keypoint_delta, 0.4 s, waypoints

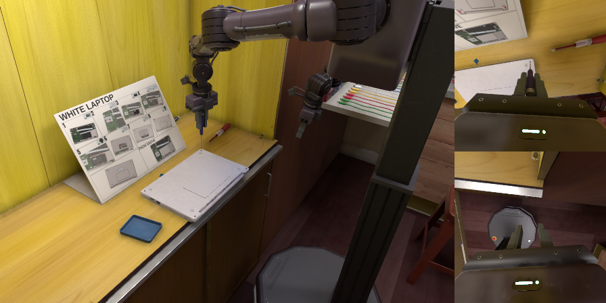R 320 659 1198, -16 99 6, 38 0 92, 32. L -64 609 1135, 0 100 0, 74 0 67, 15. Base. Camera 1501, 3 54 84, 100 -5 0

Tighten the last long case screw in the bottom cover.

R500500500500500500500500500 L501497497489499492513500512 B500500500
